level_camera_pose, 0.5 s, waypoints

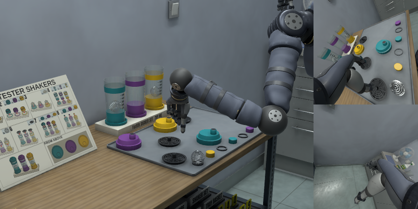R 568 289 2206, 0 100 0, -22 0 98, 96, tips 15 -12 123, 21 106 124, 4 106 125, -13 107 122, -28 104 102. L 88 613 1628, -1 100 0, 2 0 -100, 57, tips 15 -11 124, 24 -83 126, 7 -83 125, -10 -40 66, -22 -39 59. Base. Camera 738, 0 31 95, 100 0 0
R642572801500600500478500598096t500500500i500500500m500500500r500500500l500500500 L522653657499600500502500400057t500500500i500500500m500500500r500500500l500500500 B500500500

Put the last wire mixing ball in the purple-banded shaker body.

L535662643500600500488500401057l501500500
